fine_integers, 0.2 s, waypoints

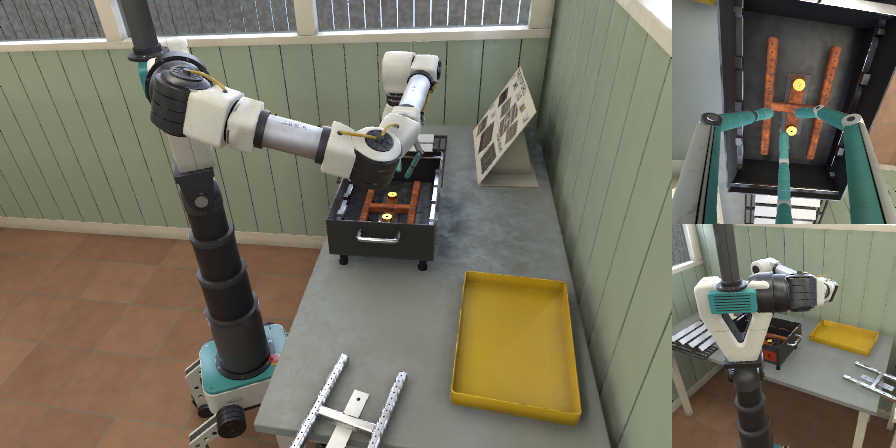R 535 -51 208, -1 0 -100, -61 79 0, 36, tips 0 -25 200, 21 12 199, -21 12 199. Base. Camera 72 -1204 908, 19 80 -57, 95 -28 -9
53543,-5126,20827,10187,-29632,-39,3608,0,-2466,19951,2100,1228,19928,-2102,1226,19925,0,0,0

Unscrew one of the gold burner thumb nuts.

54214,-634,20209,-297,-31394,11,3636,0,-2460,19954,2132,1239,19936,-2134,1238,19933,-2,-11,-1
